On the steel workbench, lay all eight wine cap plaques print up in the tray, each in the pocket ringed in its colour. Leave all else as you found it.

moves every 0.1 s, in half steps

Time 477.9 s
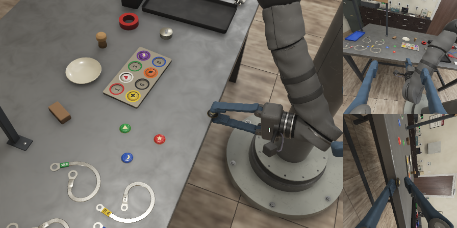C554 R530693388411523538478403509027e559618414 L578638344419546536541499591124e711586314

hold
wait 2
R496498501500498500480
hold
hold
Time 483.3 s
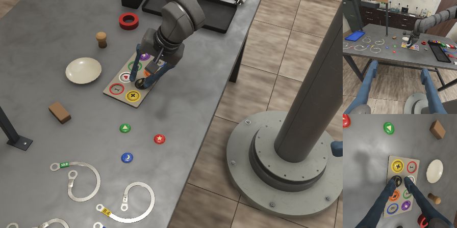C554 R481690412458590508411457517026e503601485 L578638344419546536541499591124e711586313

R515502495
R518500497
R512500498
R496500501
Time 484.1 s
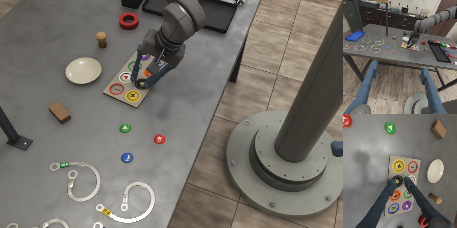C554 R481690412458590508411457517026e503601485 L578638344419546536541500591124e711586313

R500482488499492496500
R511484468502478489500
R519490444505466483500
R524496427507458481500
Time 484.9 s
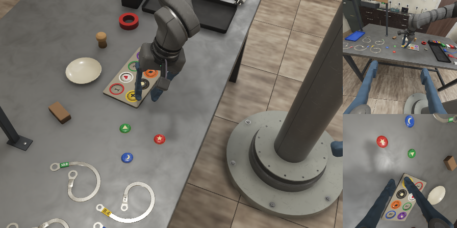C554 R486687397471596501405472486026e504600474 L578638344419546536541500591124e711586313

R528500412504454477500
R528502414505454479500
R529504416505454479500
R530506416505454479500
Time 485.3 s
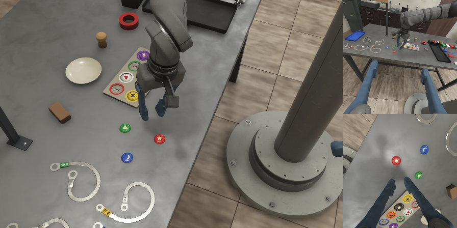C554 R490687381485599499410486458026e507602462 L578638344419546536541500591124e711586313

R528508422505456479500
R524510435505456479500
R517510455505462483500
R510506474
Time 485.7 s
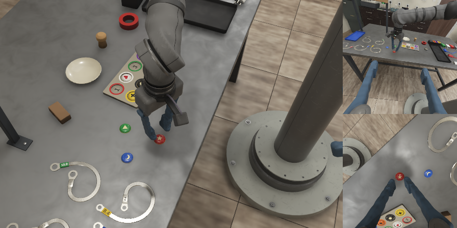C554 R494689370498600500422498437026e513604449 L578638344419546536541500591124e711586314

R504502489501488496500
R502500498
hold
hold
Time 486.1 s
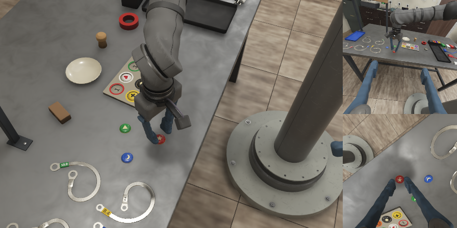C554 R495689368500600500426500433026e514604447 L578638344419546536541499591124e711586313

R500518500
R500532502
R500536502
R502526502
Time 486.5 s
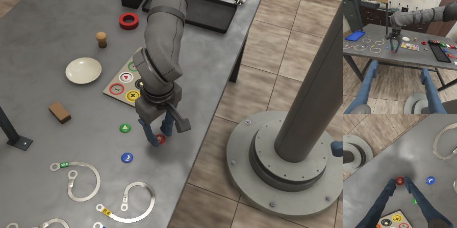C554 R495693368500600500426500433026e515606446 L578638344419546536541499591124e711586313

R510514511498502500500
R524506522
R541502542
R558502555e468498564
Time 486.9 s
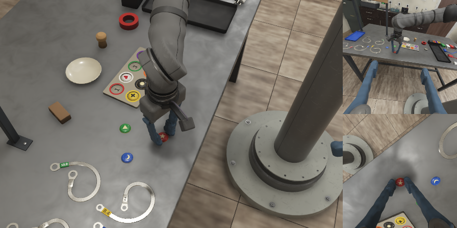C554 R497694370500600499425499434026e514607451 L578638344419546536541499591124e711586314

R570504565
R574504569502500498500
R574504567502504498500
R567504564504512497500
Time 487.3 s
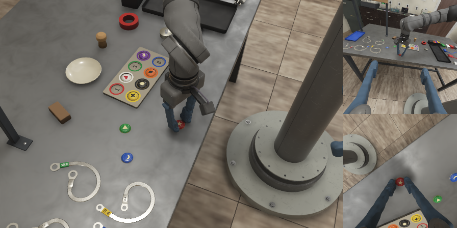C554 R509694381499600499425498434026e509607462 L578638344419546536541499591124e711586313

R555504550501524496500
R538504534502536498500
R528504522502544498500
R523504514502548498500
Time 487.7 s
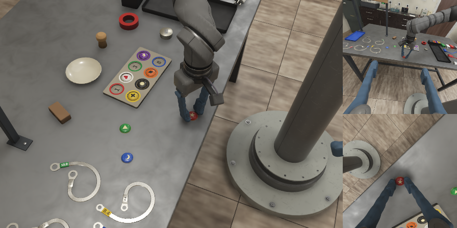C554 R516694387499600499417499445026e507606468 L578638344419546536541499591124e711586313

R522504510502550498500
R520504509502550498500
R521504507502550498500
R521502505500548498500
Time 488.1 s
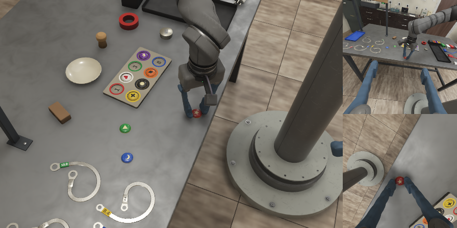C554 R519694389499600500405499470025e507606469 L578638344419546536541499591124e711586313

R521502503500548498500
R520502501500548498500
R520502499500550498500
R522502496500550500500
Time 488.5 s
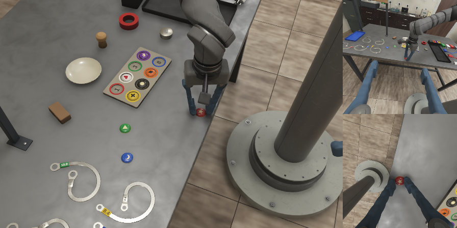C554 R522694390500600500400500500026e507606469 L578638344419546536541500591124e711586313

R521502494500550500500
R523502494500548500500
R525502492500546500500
R527502489500540500500
